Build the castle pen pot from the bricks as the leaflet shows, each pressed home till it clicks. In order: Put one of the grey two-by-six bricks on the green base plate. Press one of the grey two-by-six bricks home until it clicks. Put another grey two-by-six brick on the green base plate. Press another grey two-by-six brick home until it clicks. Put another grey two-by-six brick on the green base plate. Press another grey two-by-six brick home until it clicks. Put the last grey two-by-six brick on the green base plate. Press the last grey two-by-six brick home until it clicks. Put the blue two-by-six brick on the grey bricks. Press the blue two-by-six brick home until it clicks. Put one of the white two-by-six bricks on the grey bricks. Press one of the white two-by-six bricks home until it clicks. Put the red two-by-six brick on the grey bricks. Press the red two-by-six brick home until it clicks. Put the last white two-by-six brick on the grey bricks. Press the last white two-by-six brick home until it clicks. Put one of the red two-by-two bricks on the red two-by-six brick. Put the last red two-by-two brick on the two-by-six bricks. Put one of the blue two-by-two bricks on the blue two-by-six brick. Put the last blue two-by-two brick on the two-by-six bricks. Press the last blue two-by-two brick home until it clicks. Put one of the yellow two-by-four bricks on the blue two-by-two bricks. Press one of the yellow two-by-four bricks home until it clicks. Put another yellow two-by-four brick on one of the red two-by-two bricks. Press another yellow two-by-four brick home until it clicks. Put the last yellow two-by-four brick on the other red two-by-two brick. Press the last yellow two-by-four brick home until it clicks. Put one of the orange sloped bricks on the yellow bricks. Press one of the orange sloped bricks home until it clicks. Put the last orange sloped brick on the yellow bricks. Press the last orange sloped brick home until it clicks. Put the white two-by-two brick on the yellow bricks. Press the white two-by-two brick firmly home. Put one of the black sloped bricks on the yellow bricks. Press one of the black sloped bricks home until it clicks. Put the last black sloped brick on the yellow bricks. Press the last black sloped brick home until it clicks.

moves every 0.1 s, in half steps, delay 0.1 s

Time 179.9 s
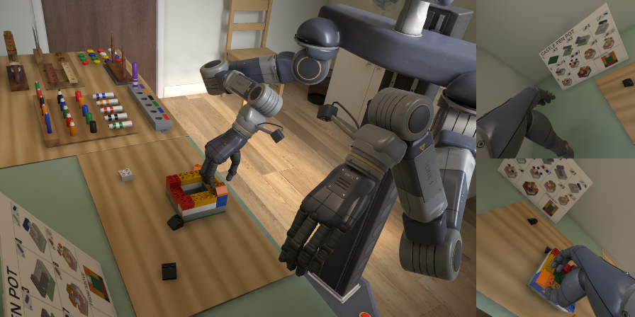C533 R504652450499600503421501438038t515520624i524573625m506573625r490541561l478539556e498614540 L540610357500600500575500566096t515512623i521394624m504394625r487393622l472396602e602623371

R495490512503428495500
R495492512503424495500r500499503l500500502
R494492510503424497500r500500502
R494494510503424497500
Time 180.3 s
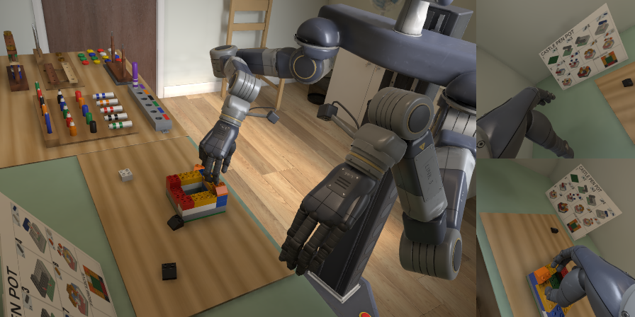C533 R503650453500600506465505406038t515520624i524573625m506573625r490540565l478539559e503605553 L540610357500600500575500566096t515512623i521394624m504394625r487393622l472396602e602623371

R495498512503422497500
R497502511503424497500
R499504511504428499500
R500508508502442499500
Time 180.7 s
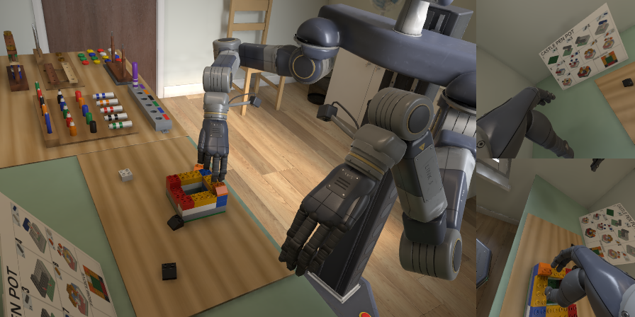C533 R502650455498600508521508403038t515520624i524573625m506573625r490540566l478539560e502604552 L540610357500600500575500566096t515512623i521394624m504394625r487393622l472396602e602623371

R502512506502458499500e486502479
R501512504502476501500
R501510502
R502514501
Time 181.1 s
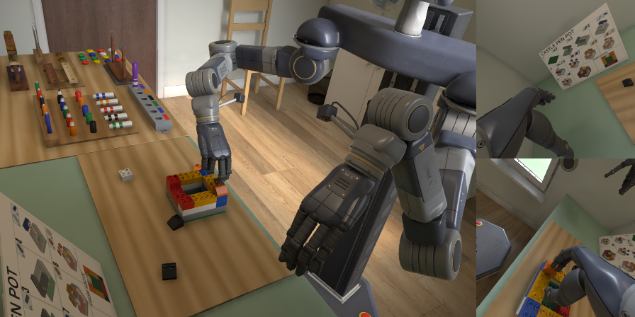C533 R501653456496600508547509412038t515520624i524573625m506573625r490540566l478539560e500605549 L540610357500600500575500566096t515512623i521394624m504394625r487393622l472396602e602623371

R502518501
R502518501
R501522504
R499526504i500503502
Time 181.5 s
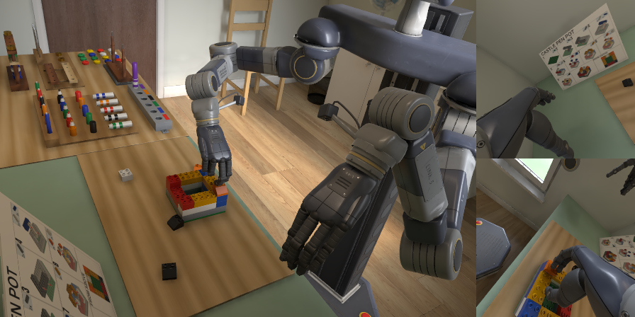C533 R502654456496600507546508412035t515520624i523570624m506570624r490540566l478539560e501606549 L541609357500600500575500566096t515512623i521394624m504394625r487393622l472396602e602623371

R500530506m501504502
R498530507i501506503m501505502
R496530509i501508503m501507502
Ri501509503m501508503
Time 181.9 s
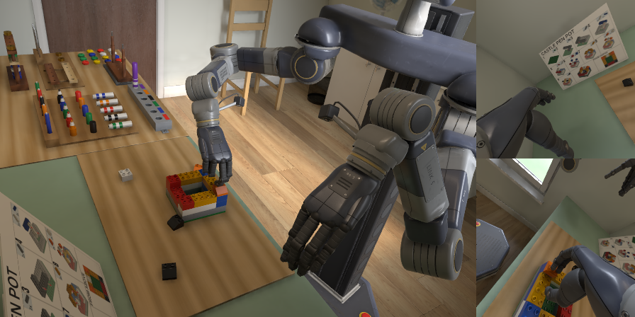C533 R502654455497600505546506412033t515520624i523568623m506569624r490540566l478539560e501607549 L541610357500600500575500566096t515512623i521394624m504394625r487393622l472396602e602623371

Ri501511503
R496526509m500508503
R496504514i501512503m500509503
R493480519507496502500t500497500i501517503m500513503
